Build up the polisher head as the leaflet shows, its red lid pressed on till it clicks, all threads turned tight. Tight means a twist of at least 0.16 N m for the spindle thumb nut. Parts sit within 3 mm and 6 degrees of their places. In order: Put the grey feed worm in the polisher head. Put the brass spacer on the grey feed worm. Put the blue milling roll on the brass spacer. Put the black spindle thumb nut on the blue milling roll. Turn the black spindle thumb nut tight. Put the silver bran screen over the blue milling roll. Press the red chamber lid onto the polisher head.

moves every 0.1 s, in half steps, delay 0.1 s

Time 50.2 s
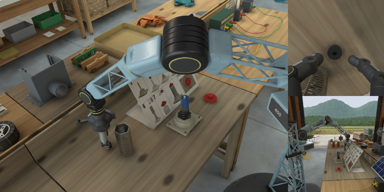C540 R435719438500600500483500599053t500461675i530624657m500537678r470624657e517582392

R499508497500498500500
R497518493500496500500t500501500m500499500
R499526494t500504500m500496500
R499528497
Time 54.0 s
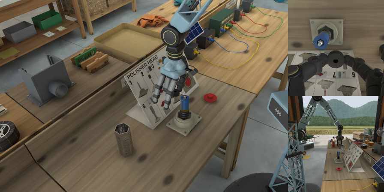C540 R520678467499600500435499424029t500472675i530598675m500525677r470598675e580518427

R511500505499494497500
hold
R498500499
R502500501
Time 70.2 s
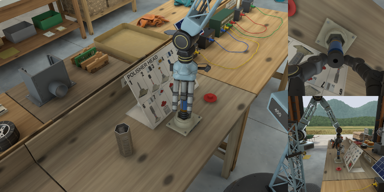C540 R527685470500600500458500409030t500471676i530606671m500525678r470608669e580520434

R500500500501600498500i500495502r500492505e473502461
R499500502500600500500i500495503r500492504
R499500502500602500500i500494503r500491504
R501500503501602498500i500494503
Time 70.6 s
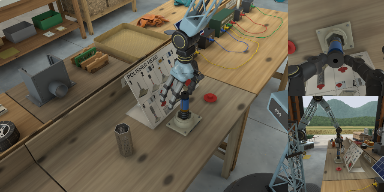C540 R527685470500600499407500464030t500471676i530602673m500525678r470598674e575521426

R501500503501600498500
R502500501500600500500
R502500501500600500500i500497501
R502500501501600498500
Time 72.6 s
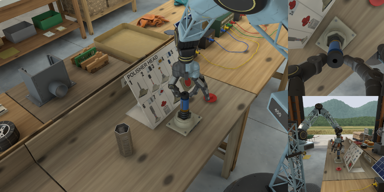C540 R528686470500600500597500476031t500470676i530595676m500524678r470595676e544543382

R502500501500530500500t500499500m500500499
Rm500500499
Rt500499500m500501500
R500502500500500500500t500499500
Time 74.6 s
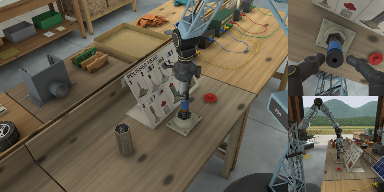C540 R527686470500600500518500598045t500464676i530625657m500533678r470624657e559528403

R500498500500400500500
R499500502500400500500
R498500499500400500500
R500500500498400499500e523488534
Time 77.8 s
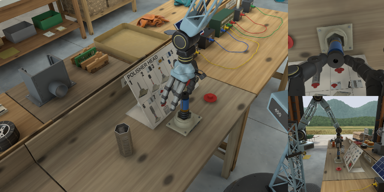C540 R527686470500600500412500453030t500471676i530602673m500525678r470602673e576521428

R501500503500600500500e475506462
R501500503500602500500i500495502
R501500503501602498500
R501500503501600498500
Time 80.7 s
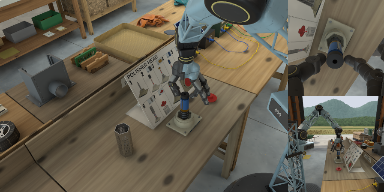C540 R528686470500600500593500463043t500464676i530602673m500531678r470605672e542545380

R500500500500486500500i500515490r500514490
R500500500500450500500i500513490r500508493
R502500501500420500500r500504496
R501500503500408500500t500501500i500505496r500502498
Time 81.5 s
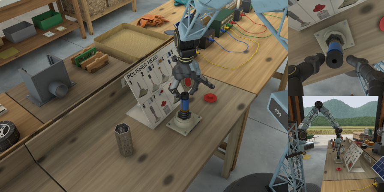C540 R528686470500600500583500556045t500464676i530624658m500533678r470624658e552533394

R499500502498402499500
R499498502499402502500
R498498499499402502500
R500498500500402500500
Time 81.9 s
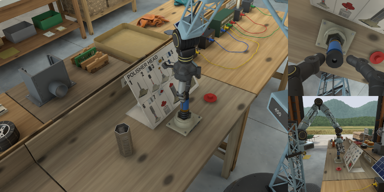C540 R527686470500600500522500597045t500464676i530623658m500533678r470625657e559527404

R498500499500402500500e528484535
R498500499500402500500
R500498500500402500500
R500498500497400501500
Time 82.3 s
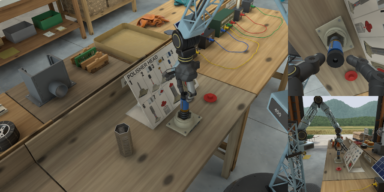C540 R527686470500600501449500586045t500464676i530623658m500533678r470625657e565524412

R498500499497398501500
R500500500500398500500
R501500498500398500500
R499500497500396500500
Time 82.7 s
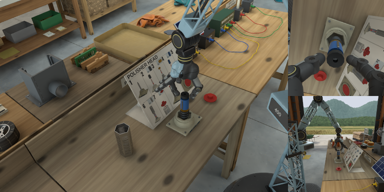C540 R527686470500600500403500526045t500464676i530623658m500533678r470625657e571522421

R500500500499396502500e521494530
R500500500497396501500
R501500498500396500500
R501498498500398500500
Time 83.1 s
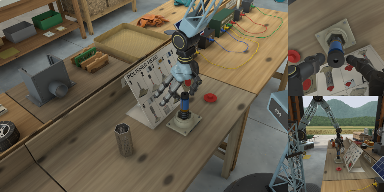C540 R527686470500600500414500448045t500464676i530623658m500533678r470625657e576521428

R501498498500398500500
R500500500500396500500t500503500m500498500
R500500500500396500500t500506500m500495500
R500500500499408502500
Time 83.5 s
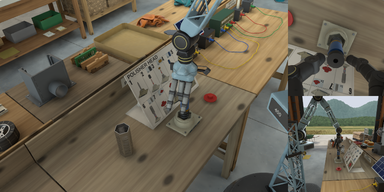C540 R527686470500600501477501403043t500466676i530623658m500532678r470625657e581520435

R503500499499440502500t500506500m500495500
R503500499500472500500t500501500m500495500
Rt500502499m500498499
R498500499t500506498i500499500m500494498r500498502
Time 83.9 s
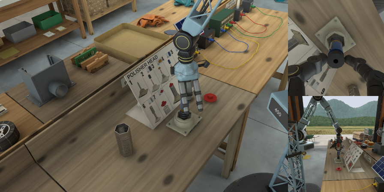C540 R528686470500600500516501401035t500469677i530623658m500527678r470625657e583520438

R500500500498500499500t500510497i500496504m500490496r500494505
Rt500511497i500492506m500488496r500492507
R498500499500500500500i500492506m500488496r500493506
R498500499500514500500t500513496i500493505m500482494r500492506
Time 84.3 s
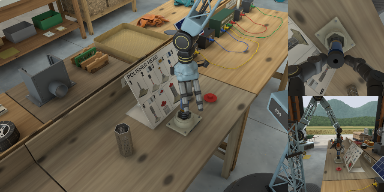C540 R528686470500600500516500401033t500470676i530616664m500527677r470619662e583520439

R498500499500552500500t500521493i500492505m500471489r500493505
R498500499500586500500t500525491i500493505m500466486r500494504
R498500499500600500500i500492505m500466485r500493505
R497500501500602500500i500494504m500466485r500492505
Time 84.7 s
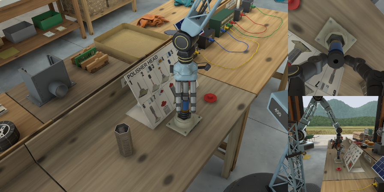C540 R528686470500600500471500404031t500471676i530607670m500526677r470611668e580520434

R497498501501602498500t500524491i500497502r500495503e474502459
R499500502501602498500i500498501
R499500502502602501500i500499500r500498501
R498498503502602501500r500497502
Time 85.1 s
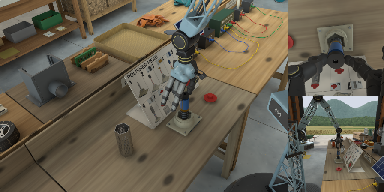C540 R527686470500600500412500452031t500472676i530602674m500526677r470604672e575521427

R498500503501602498500i500498501r500497502
R499500504501602498500i500497501r500498501
R499500504500600500500
R501500506500600500500i500497501e471510460
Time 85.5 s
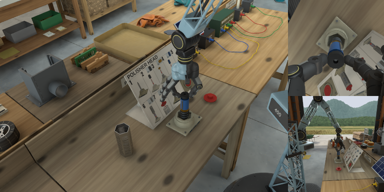C540 R527686470500600500404500527031t500472676i530599675m500526677r470601674e570522420

R502500504501602498500i500496502r500499500
R502500504501602498500
R504500505501602498500r500498501
R504500505501602498500r500497501
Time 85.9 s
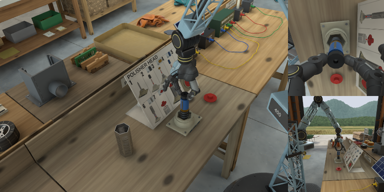C540 R527686470500600499450500587031t500472676i530595676m500526677r470600674e563525410

R504500505503602499500
R505500503502600501500
R505500503500598500500r500497501
R505500503501598498500
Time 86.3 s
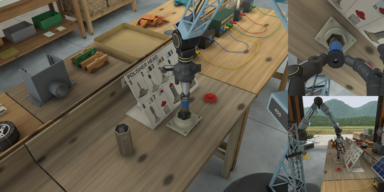C540 R527686470499600500524500597031t500472676i530595677m500526677r470597675e558529402

R506500502501598498500e463530450
R506500502500596500500
R506500502500596500500
R506500502501594498500
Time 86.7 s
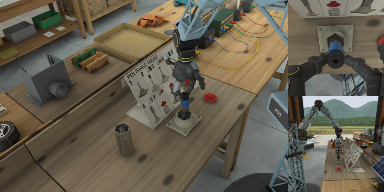C540 R527686470499600500583501555031t500471676i530595677m500525677r470594676e550535392

R506500502501576498500
R504500501500554500500
R504500501500536500500e484518480
R504500501500526500500
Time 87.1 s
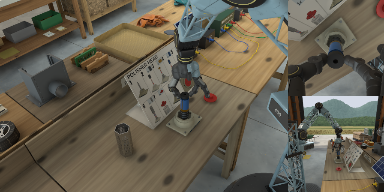C540 R527686470499600500600501507031t500471676i530595677m500525677r470594676e546540386

R504500501498518499500
R504500501498510499500
R504500501501506498500
hold
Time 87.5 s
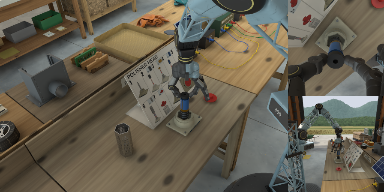C540 R527686470500600500600500495030t500472676i530595677m500525677r470594676e545541384

R504500501500500500500
hold
hold
R504500501498510499500
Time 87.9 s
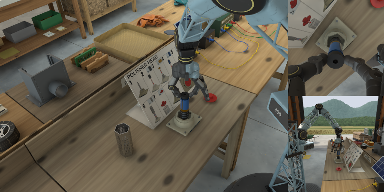C540 R527686470499600500600501494030t500472676i530595677m500525677r470594676e545541384

R504500501498518499500
R504500501500512500500
hold
hold
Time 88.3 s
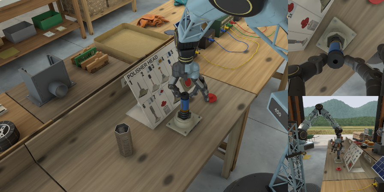C540 R527686470499600500599501486030t500472676i530595677m500525677r470594676e544542384

Rt500513496m500483494
Rt500501500m500499500
Rt500499500m500501500
R503500499
Rt500500499
Rt500500499m500501500
Rt500496500i500502499m500505500r500502499
Rt500495500i500515491m500506500r500515492
Rt500495500i500517491r500517491
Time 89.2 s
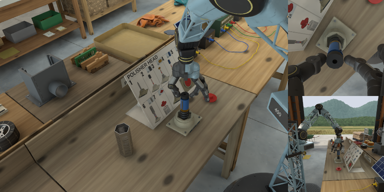C540 R528686470500600500599500486041t500466676i530599674m500530677r470599674e544542384

Rt500498500i500516490r500516490
R495482497t500498500i500515489m500503501r500515490
R485452493500496500500t500495500i500512490m500507501r500512491
R465440480500486500500t500492500i500509493m500509500r500509493
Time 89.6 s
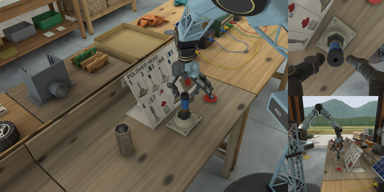C540 R526682469500600500599500487049t500463676i530620661m500535678r470621660e547540382

R436450463500472500500t500489500i500505496m500511500
R411470449501464498500t500490500m500510500r500505496e511504457
R400488445500462500500m500506500r500502498e498514463
R398502444500460500500m500503500
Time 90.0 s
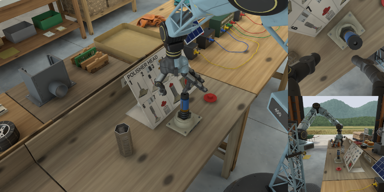C540 R509674459500600500599500511071t500452676i530624657m500546678r470624657e550539373

R402508446499460502500
R403510444499462502500
R401510443499462502500
R401512443499462502500
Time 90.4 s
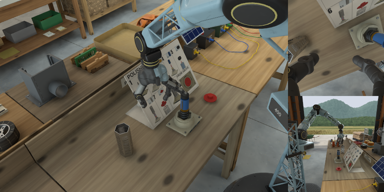C540 R488676447500600500592499540073t500451676i530624657m500547678r470624657e546544370

R402514446499462502500e474532488
R402516446499462502500e470536490
R403520444499462502500e470538495
R416526453499464502500e471536500
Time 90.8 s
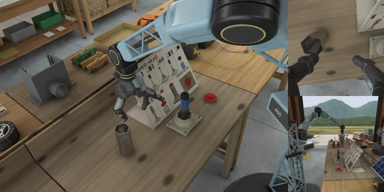C540 R466679435501600500576499565073t500451676i530624657m500547678r470624657e540553367

R438534467499470502500e473532504
R464530482499482502500e481522504
R485514493
hold
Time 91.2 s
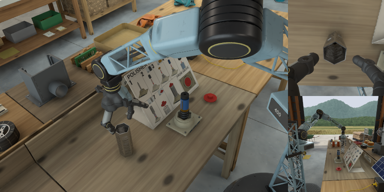C540 R457685430501600500565499576073t500451676i530624657m500547678r470624657e535558368

R502498501
R502500501499500502500
hold
hold
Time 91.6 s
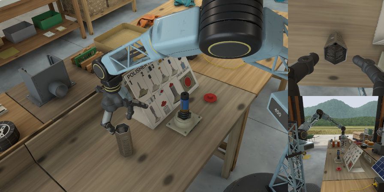C540 R457685430500600500565500576073t500451676i530624657m500547678r470624657e536557368

R500524500t500504500m500496500
R499548497t500505500m500495500
R499552497t500505500m500495500
R500542500t500505500m500495500
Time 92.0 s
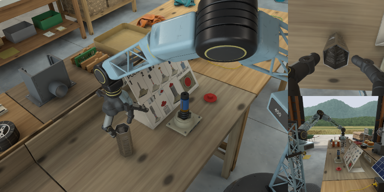C540 R457693429500600500565500576065t500454676i530624657m500543678r470624657e533561368

R503524499t500505500m500495500
Rt500505500m500495500
Rt500505500m500495500
Rt500505500m500495500
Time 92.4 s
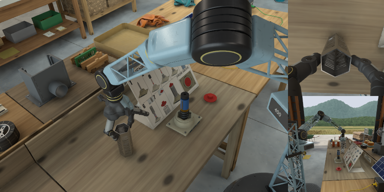C540 R457696429500600500565500576055t500459676i530624657m500538679r470624657e532563369

Rt500504499m500493498
Rt500513497i500495504m500479494r500495504
Rt500522494i500493506m500467489r500493506
Rt500525493i500492506m500464487r500492506
R500492500t500525493i500492506m500463487r500492506
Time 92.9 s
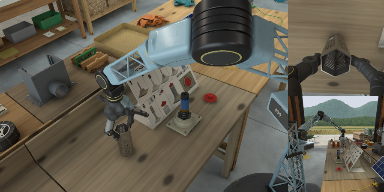C540 R457696429500600500565500576051t500461676i530618662m500536678r470618663e532563369

R505464503t500525493i500492506r500492506
R515432510i500492505r500492505
R538412522i500492505r500492505e542444498
R559412534i500492505r500492505
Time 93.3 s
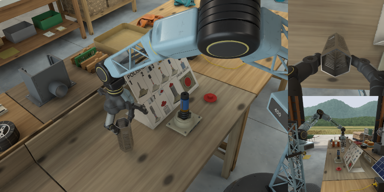C540 R461684432500600500565500576051t500461676i530608669m500536678r470608669e537555369

R574420541i500492505r500492505
R580428545i500492505r500492505
R583436549
R586440551
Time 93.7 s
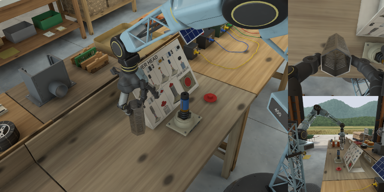C540 R478668441499600500565501576051t500461676i530599675m500536678r470599675e550540372

R588440552
R588440552e557450518
R587442549
R587442549
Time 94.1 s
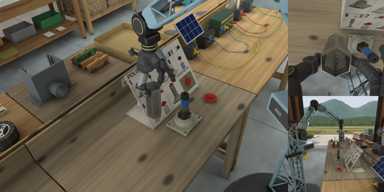C540 R497656452499600500566501575051t500461676i530598675m500536678r470598676e563528377

R588442552
R589444553
R591450554
R590462552
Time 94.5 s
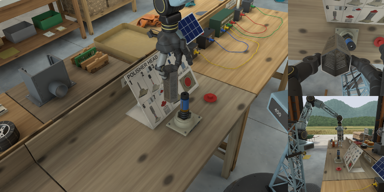C540 R516644464499600500566501575051t500461676i530598676m500536678r470598676e578518384

R569494540e527484517
R545522527
R518522512
R507506504
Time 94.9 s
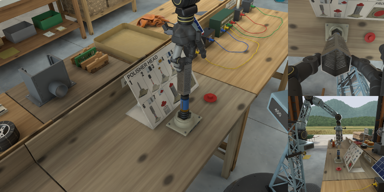C540 R527646470500600500566501575051t500461676i530598676m500536678r470598676e581516388

hold
hold
hold
hold
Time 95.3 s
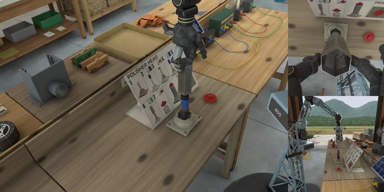C540 R527646470500600500566500575051t500461676i530598676m500536678r470598676e581516388

R503508499
R501522498
R500532500
R500538500
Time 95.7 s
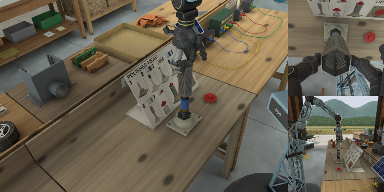C540 R528650470500600500566500576051t500461676i530598676m500536678r470598676e578517388

R503548499
R500558500
R500566500
R500572500
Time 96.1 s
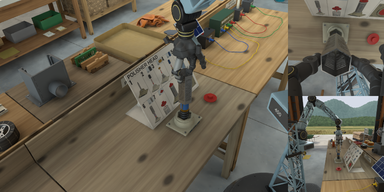C540 R528663470500600500566500576051t500461676i530598676m500536678r470598676e570521390

R502574501
R502572501
R501560498
R501544498
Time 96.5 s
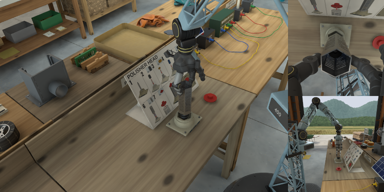C540 R528679470500600500566500576051t500461676i530598676m500536678r470598676e559528395

R501530498
R500522500t500519495m500471491
R502516501t500506499m500490498
R503514499t500499500m500500501
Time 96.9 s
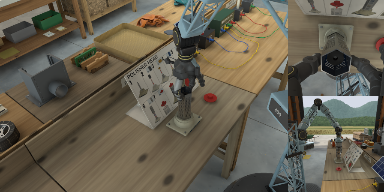C540 R528685470500600500566500576052t500461676i530598676m500536678r470598676e556530397

R500508500m500501500
R500502500t500499500
hold
Rt500498500m500502500
Rt500494500i500509495m500507500r500509495
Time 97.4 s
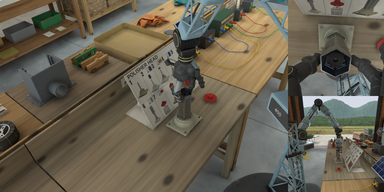C540 R528686470500600500566500576056t500458676i530598676m500538678r470598676e555531398

Rt500489500i500515491m500510500r500515491
Rt500492500i500519487r500515491
Rt500496500i500516488m500504500r500513491
R500494500i500512491r500510492
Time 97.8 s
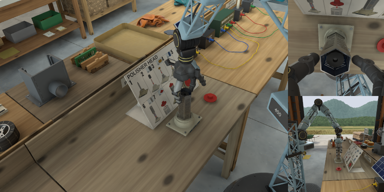C540 R528686470500600500566500576074t500450676i530614665m500547678r470613667e555531398

R503464502i500507494r500509492e519486481
R509432508i500504497r500508493
R529422526r500508493
R550432552t500502500i500501499m500498500r500505495
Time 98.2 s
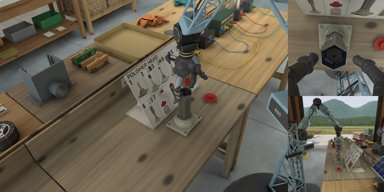C540 R529676471500600500566500576074t500450676i530624657m500547678r470621661e563525395

R567470570t500505500m500495500
R577506576t500509500m500491500e497502556
R575532575t500511500m500489500e474518559
R571542570t500501500m500498500e469522566
